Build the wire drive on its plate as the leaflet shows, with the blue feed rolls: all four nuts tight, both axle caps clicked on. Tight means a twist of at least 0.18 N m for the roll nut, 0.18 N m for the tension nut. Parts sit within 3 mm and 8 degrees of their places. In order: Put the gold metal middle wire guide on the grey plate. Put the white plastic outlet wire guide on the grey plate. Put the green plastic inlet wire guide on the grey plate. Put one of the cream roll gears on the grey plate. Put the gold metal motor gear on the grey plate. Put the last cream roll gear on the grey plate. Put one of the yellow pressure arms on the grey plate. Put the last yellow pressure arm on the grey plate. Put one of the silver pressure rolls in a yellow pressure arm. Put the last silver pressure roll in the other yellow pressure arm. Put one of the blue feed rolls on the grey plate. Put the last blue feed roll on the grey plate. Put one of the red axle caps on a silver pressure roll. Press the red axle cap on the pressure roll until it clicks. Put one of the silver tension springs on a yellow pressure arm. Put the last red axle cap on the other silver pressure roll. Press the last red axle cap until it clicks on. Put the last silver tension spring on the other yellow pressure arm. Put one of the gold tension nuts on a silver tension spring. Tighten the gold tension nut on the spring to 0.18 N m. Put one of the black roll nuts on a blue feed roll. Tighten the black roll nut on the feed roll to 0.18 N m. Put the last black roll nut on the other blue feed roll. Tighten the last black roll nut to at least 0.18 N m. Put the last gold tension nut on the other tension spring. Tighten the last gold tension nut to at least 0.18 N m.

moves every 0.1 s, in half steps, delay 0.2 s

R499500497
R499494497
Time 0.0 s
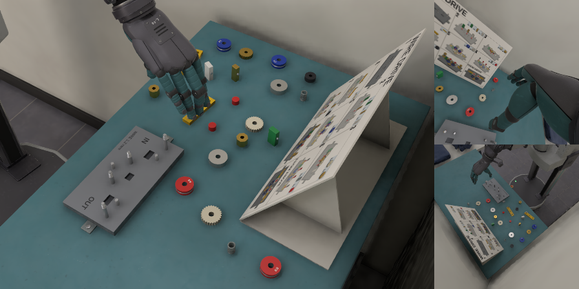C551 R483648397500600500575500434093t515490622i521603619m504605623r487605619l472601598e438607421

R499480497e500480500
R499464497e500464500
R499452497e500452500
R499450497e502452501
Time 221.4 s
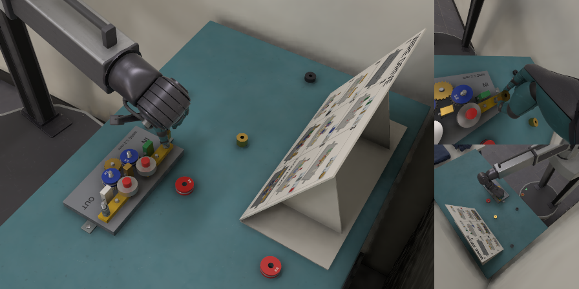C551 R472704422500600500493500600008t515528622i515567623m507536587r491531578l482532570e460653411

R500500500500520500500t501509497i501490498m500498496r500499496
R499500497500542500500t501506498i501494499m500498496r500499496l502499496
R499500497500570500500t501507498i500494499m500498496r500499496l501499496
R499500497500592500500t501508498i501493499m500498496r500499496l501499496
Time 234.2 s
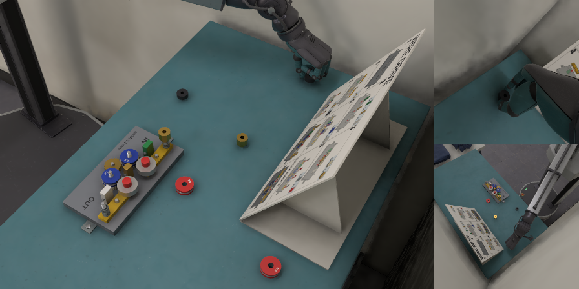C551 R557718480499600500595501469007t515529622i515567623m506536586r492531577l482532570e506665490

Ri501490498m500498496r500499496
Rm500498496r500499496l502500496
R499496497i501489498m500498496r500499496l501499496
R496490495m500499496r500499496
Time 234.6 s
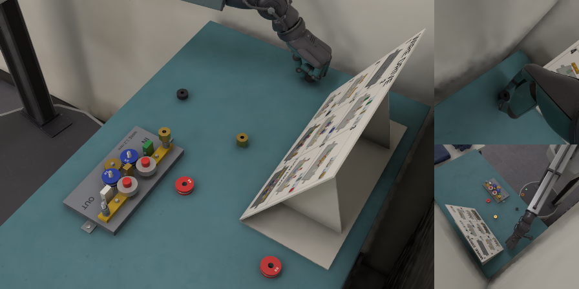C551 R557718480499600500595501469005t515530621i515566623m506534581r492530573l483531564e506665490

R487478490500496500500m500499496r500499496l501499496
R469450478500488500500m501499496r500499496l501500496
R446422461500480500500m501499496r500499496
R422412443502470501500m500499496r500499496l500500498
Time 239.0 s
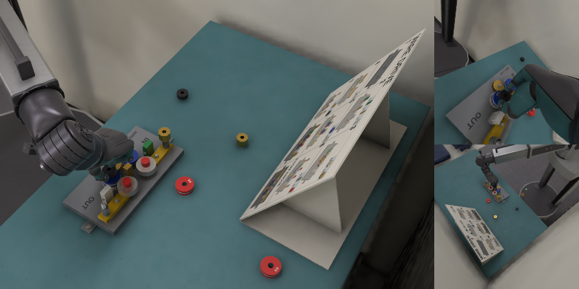C551 R446708400500600499531501595005t514530621i515566623m507533570r492529565l483531557e427655393

R498500499500524500500t503510497r500500498
R498500499500552500500
R498500499500584500500
R498500499500606500500
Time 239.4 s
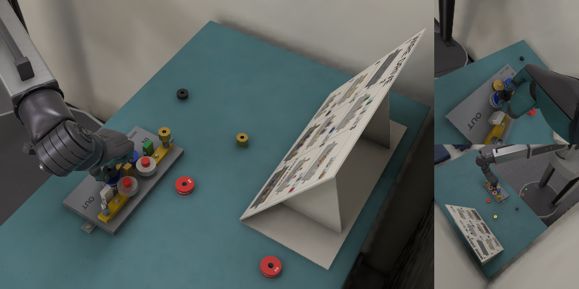C551 R446708400500600499547501588004t514530621i515566623m507533570r492529564l483531557e423655395

R497500501500616500500
R497498501498618499500
R497498501498618499500
R497500501498618499500
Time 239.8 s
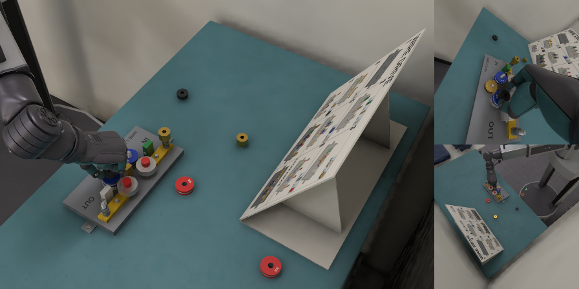C551 R446708400499600500596501529004t514531621i515567623m507533570r492528564l483531557e409655409

R497500501498616499500
R497500501497612501500t503507498
R499500502497608501500
R500498500497604501500t501506499
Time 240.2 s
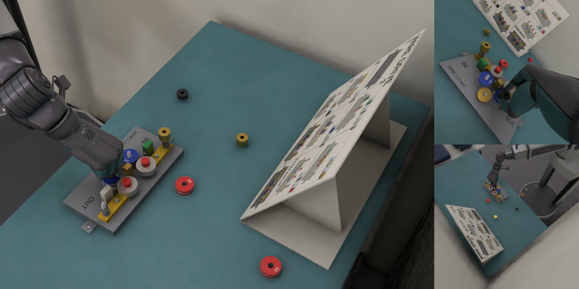C551 R446708400499600502586502448003t516532621i515568623m507533570r492528564l483531557e407654431

R502500501497604501500t499506498
R502500501497604501500
R500500500499608502500
R500500500499614502500
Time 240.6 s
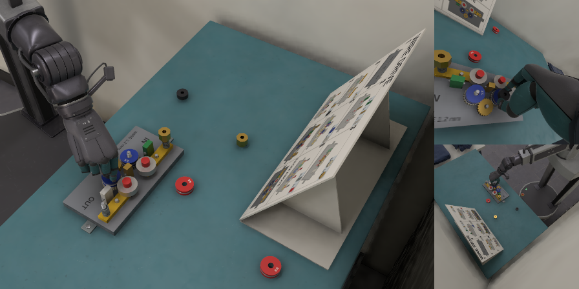C551 R446708400500600502527501404004t516532621i515568623m507533570r492528564l483531557e418654443

R500500500498608503500i502486497
R500500500498592503500
R500500500501564503500
R500500500501532503500
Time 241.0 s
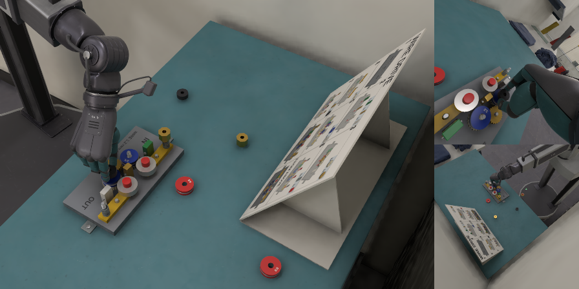C551 R446708400501600500454501411004t516530621i515566623m507533570r492528564l483531557e436655442

hold
hold
R500490500t499507498i501491498
R501480498500496500500t500503499i501497499r500500499
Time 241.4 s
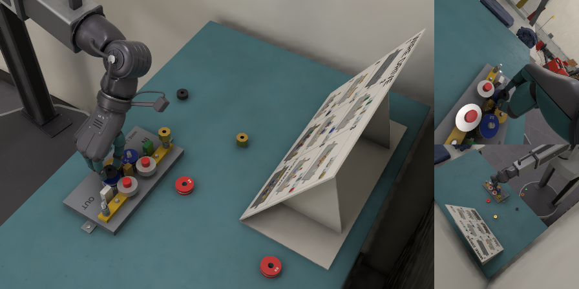C551 R446708400500600500442500419004t516530621i515566623m507533570r492528564l483531557e440655440

R501482498500478500500t500499500i500501500r500500499
R501490498500454500500r499500500
R500500500501424498500r499500500
R500502500501402498500t500495500i500503500m500500503r500500503l500500502
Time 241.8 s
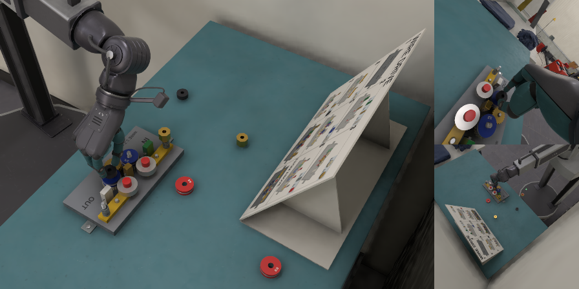C551 R447705400500600501451500413003t516531621i516566622m507533570r492528564l483531557e437652442

R498500499501392498500i500503500m500502505r500501505l499501504
R499498497499390497500i500503500
R499498497499390497500m500501503l500500502
R499500497499392497500t499499501m499500507r500501506l500500507
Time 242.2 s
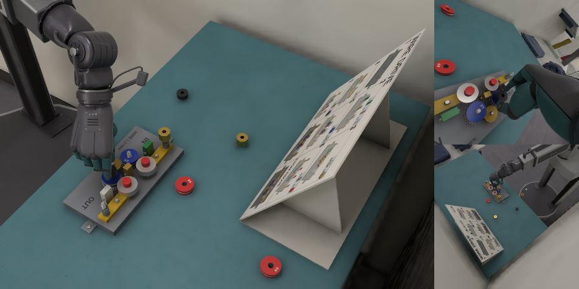C551 R447705400499600502528502404011t516526621i516570623m507534574r492529569l482532560e419652443

R500500496499396497500m499500507r500501507l500500508
R500500496500396496500m499501506r500501503l500500507
R500500496502394497500m500501503r500501503l500500505
R500500496502390497500m500501503r500501502l500501503
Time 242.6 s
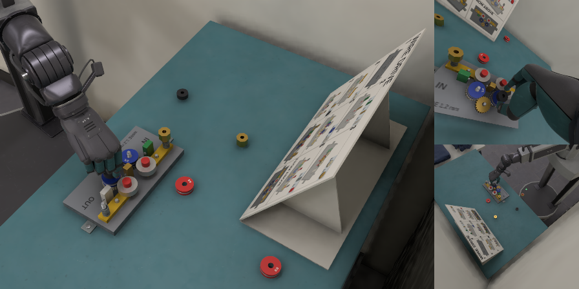C551 R446705400498600500587502450013t515524622i516571623m506534581r492530575l482532567e407652431

R502500497501388498500m500501503
R501500498501388498500m500501503
R501500498503390499500m500501503l500500501
R502500497504390500500
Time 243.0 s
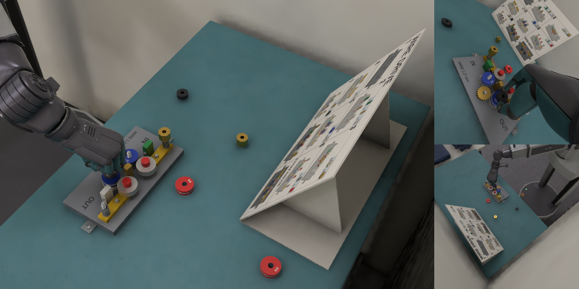C551 R446705400499600498598502518014t515524622i516571623m506535584r492531578l482532570e409652411

R502500497504388500500
R501500498503392499500t500501500i500503500
R501508498502424501500t500505500i499500500
R501516498t500508500i500496500
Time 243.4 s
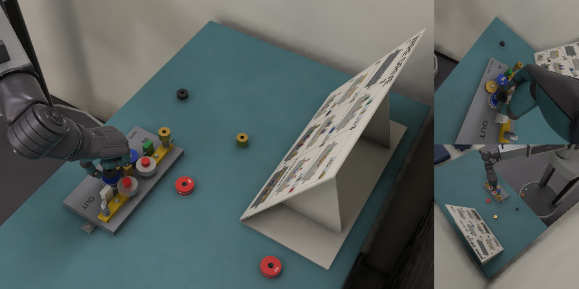C551 R446705400501600498548501588014t515525622i516571623m506536587r492531578l482532570e423653396

R501514498t500511500i500491500
R500506500502500501500t500500499i501491500
Rt499502499i500496500
Rt500509497m500500499l501500500
